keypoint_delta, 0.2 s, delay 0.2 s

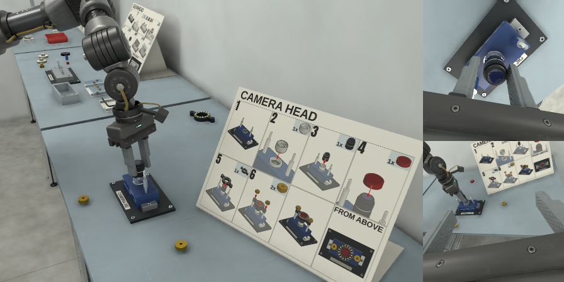R -317 241 427, 70 30 65, 67 6 -74, 110. L -173 505 858, 11 99 -7, -55 0 -84, 38. Camera 1414, 0 45 89, 100 0 0

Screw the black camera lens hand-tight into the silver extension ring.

R500500501 L511499490514503509435503527
